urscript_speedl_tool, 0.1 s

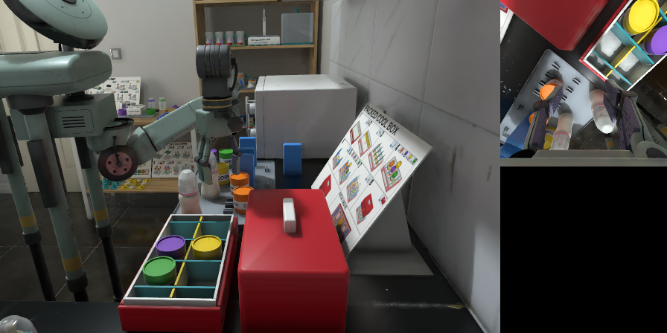R -77 295 754, 0 100 -1, -81 -1 -58, 70. Base. Camera 451, -1 35 94, 100 3 0

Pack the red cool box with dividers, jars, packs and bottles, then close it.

speedl(in_tool([-0.101, -0.187, 0.032, 0.00, 0.00, 0.00]), a=5)
rq_move(107)
set_base([0.000, 0.000, 0.00])
